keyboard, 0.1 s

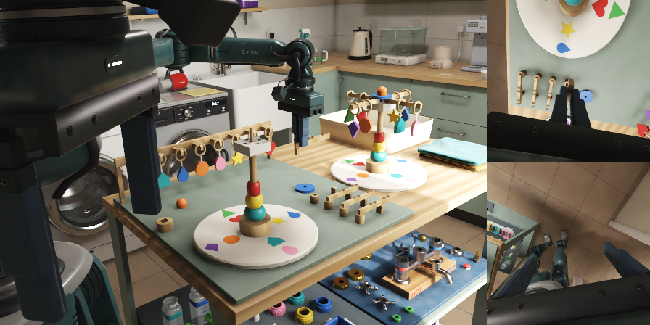R -94 135 247, 0 100 0, -23 0 -97, 110. L 123 325 1038, 1 100 1, -59 0 80, 7. Base. Camera 1372, -2 34 94, 100 5 0

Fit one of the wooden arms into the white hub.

L> a13 r20 s15 x7
